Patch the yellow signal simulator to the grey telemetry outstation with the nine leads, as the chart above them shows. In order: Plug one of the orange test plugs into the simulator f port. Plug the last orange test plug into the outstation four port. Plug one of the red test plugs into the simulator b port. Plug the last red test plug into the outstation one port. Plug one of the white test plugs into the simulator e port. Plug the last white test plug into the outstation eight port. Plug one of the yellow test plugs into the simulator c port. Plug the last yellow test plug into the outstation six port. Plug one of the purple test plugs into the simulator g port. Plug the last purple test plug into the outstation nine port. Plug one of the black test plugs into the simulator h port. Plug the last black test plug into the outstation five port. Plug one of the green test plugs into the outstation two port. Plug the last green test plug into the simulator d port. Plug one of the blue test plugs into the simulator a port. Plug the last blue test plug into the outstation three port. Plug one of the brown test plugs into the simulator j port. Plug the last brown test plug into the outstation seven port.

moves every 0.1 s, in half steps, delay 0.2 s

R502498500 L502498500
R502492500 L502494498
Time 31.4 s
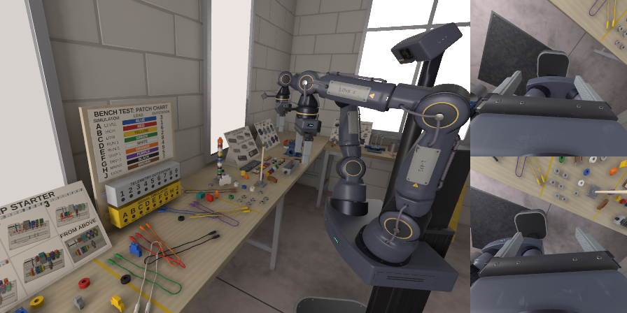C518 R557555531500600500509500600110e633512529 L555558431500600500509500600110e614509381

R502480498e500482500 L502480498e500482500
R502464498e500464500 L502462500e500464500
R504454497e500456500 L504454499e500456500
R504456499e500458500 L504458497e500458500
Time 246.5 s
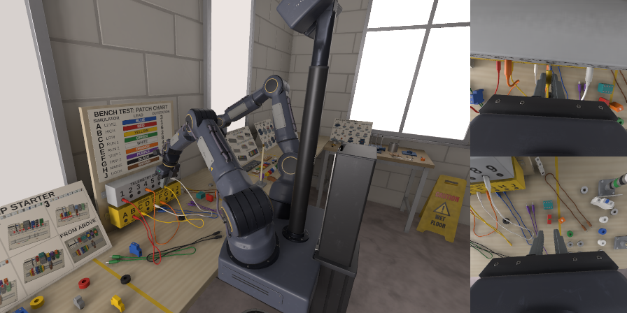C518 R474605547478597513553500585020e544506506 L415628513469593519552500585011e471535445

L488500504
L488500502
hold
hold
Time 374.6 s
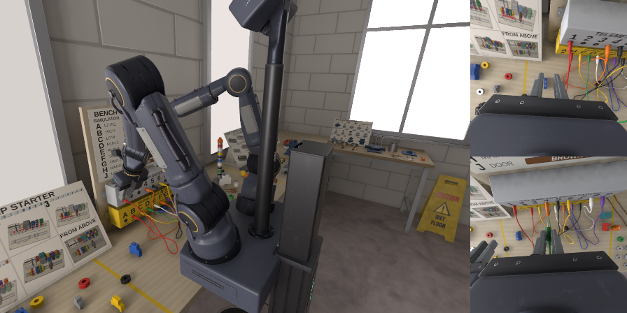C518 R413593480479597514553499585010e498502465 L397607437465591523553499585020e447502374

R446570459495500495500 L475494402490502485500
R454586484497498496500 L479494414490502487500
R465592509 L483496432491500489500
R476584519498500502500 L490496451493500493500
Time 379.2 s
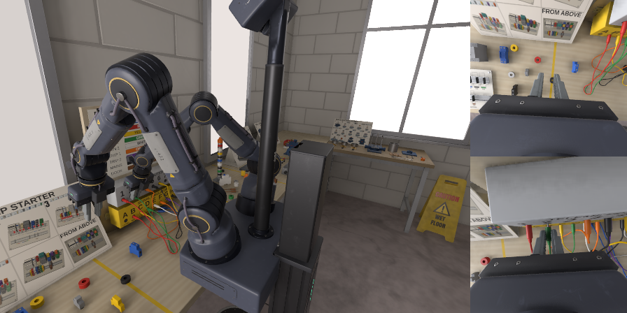C518 R392626479464591523553500585010e473523453 L389605411478597514553500585020e453502366

R478496517
hold
R487496510
R497496504
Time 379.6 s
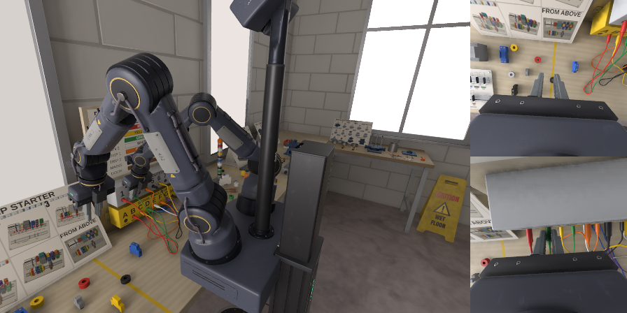C518 R391626480465591522553499585010e471524454 L390605411478597514553500585020e453502366

R506496499
R508496497
hold
hold
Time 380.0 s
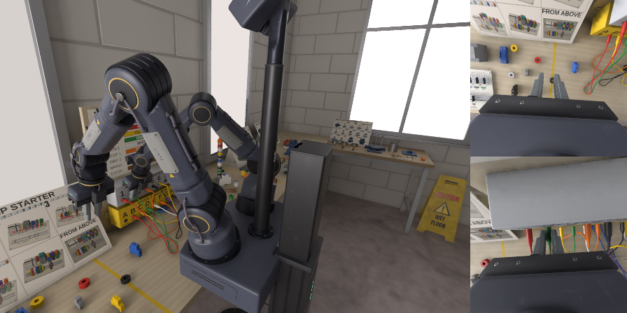C518 R391626480463590523553500585010e472523452 L389606411478597514553500585020e453502366

R504498499
hold
L502498500
hold
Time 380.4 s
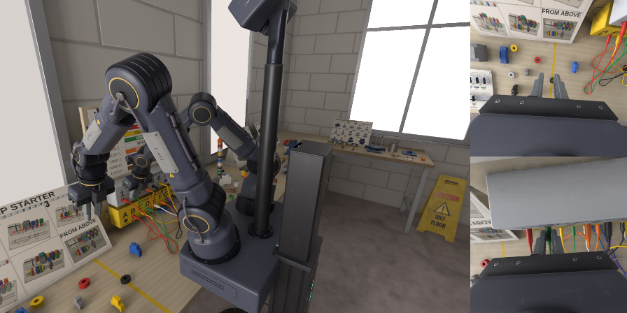C518 R391626480463590523553500585010e472523452 L389606411478597514553500585020e453502365

R502498500
hold
hold
hold
R504498499500500500510
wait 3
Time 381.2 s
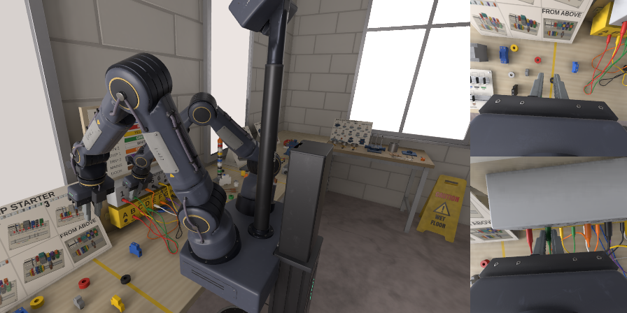C518 R391626480463590524553500585021e472523452 L389606411478597514553500585020e453502365

R502498502
R508484499 L516498512500496498500
R519462491 L534500530497488496500
R532438486 L557502549497480494500
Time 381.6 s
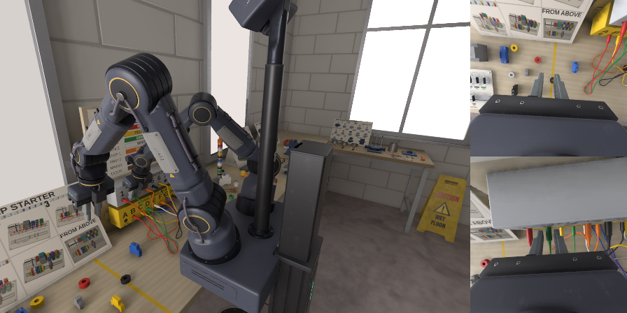C518 R392625480463590523553500585020e473523452 L390606412479597514552499585020e453502366

R543424486 L574504561497472492500
R557426507498500498500 L584504570497468490500
R567444536497500496500 L586504573497468490500
R570458559497500494500 L584506576497468490500
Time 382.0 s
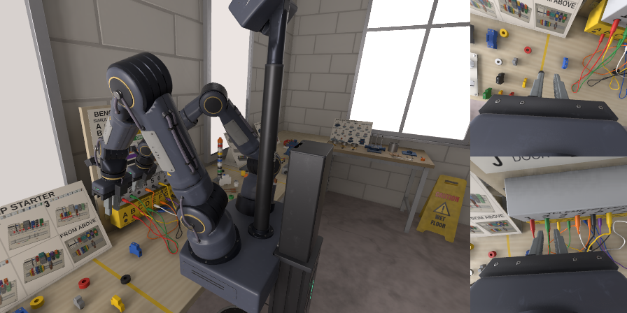C518 R401610478463590523553500585020e485512452 L405607424482598507535499594020e452502369

R571466567497500494500 L586506575496468488500
R572470571497500494500 L586504573498468488500
R572470569497500494500 L586504573501466490500
R572468569497500494500 L584506574501466490500
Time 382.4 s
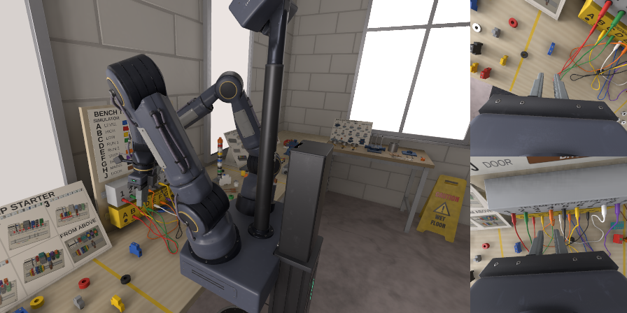C518 R416602492467592521553500585020e497503464 L423608440489599501512500599020e446502380

R570470570 L584504574500468488500
R569470568497500496500 L584504574502470488500
R569470568497500494500 L584504574503468490500
R569470568497502494500 L582504572503468490500
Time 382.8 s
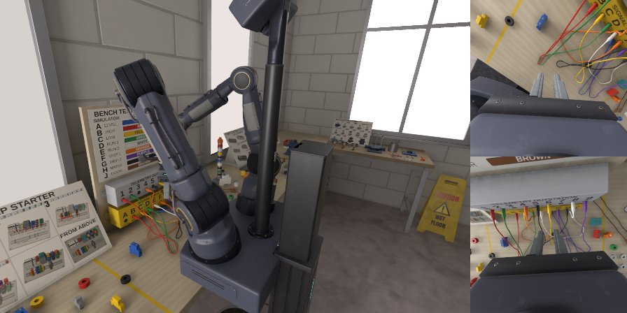C518 R431596507469593518552500585020e512497476 L442609457497600500487500599020e443503395

R569470568497502494500 L584506574505468489500e503512566
R572468569497500494500 L584506576507468489500
R572468569497500494500 L584504576507468489500
R567470566499500494500 L582504572505470489500
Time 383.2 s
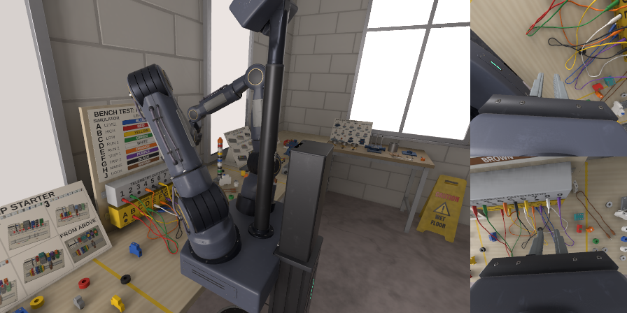C518 R446589523473595516553501585020e526496487 L460611474505600502463500593020e445506410

R565470564499500494500 L584504576505468489500
R558474557497500496500 L582504574507468491500
R551476548497500496500 L580504572509470493500
R539482535 L571502565507472493500e535516550
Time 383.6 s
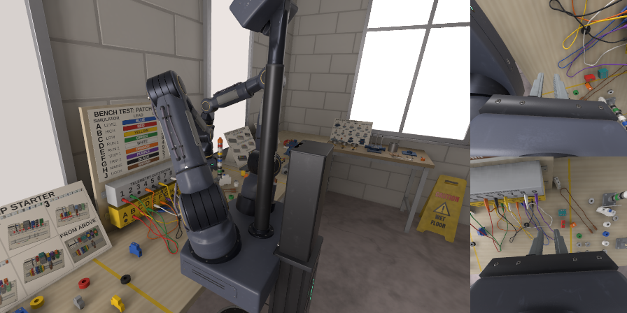C518 R460583537476596514552501585020e539498494 L478612490511599507442500581020e453509425

R527486525 L562502556507476493500
R515492510500500498500 L546502542505482495500
R506496503 L536500530506486497500
L520498516504492497500
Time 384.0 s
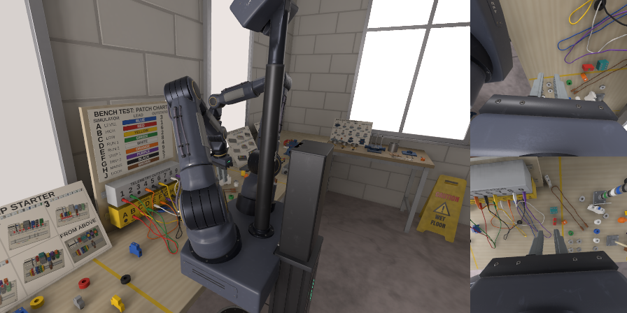C518 R467580544478597513552500585020e543499496 L492613503513598514428500569020e460512434

R499498496
hold
L500498498
hold
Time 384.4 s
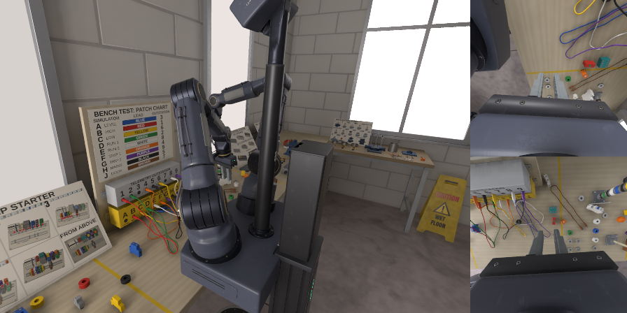C518 R467580544478597513552500585020e543499496 L494613506514598515426500567020e462512436

hold
hold
R499498492 L499500494
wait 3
B497500500
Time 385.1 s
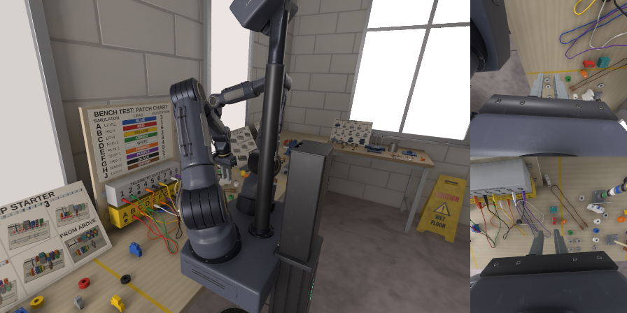C518 R467580543478597513552500585020e543499496 L494613505514598516426500567020e462512435

B488500500
B474501500
B460501500
B450501500
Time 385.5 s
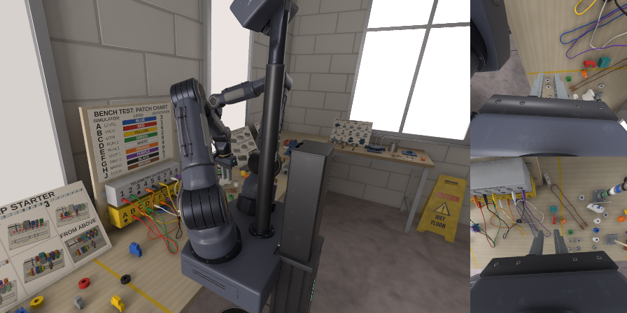C518 R471581541478597513552500585020e548499493 L498613503514598515425500567020e467512432

B444501500
L498500498 B442501501
B443501501
B451501500
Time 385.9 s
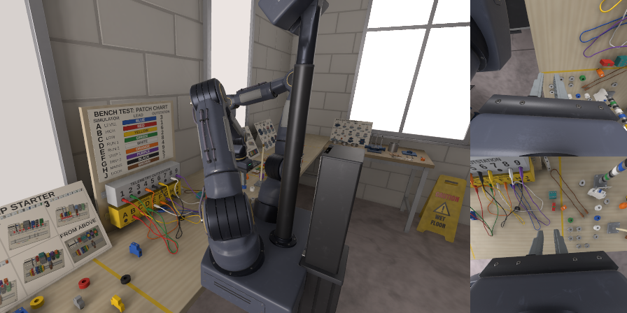C518 R489580529478597513552500585020e568499480 L516613491514598515426500567020e487512419

B459501500
B471500500
B484500500
hold
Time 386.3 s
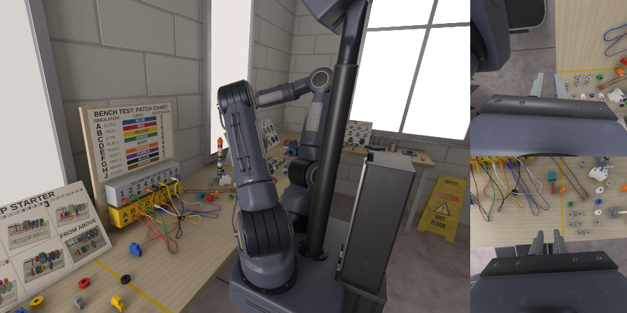C518 R506580518478597513552500585020e583499470 L534613480513598516425500567020e503512409

hold
hold
hold
hold
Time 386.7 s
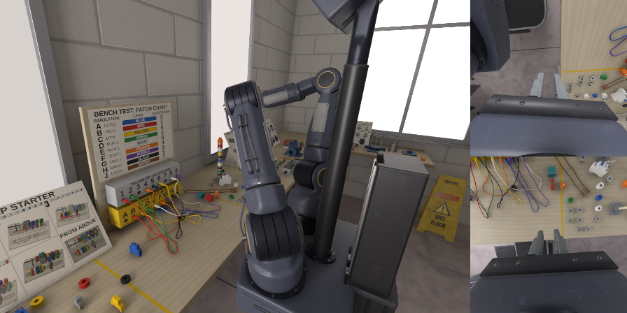C518 R507580517478597513552500585020e584499470 L535613479514598515425500567020e503512409

hold
hold
L496500501
L479508511
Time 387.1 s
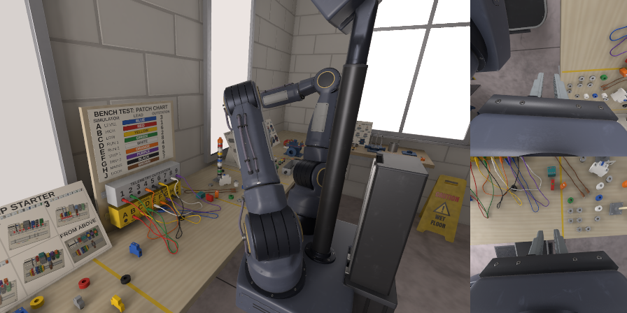C518 R508580517478597513552500585020e584499470 L535613479514598516425500567020e503512409

L458516522
L436526537
L423532544
L416536549
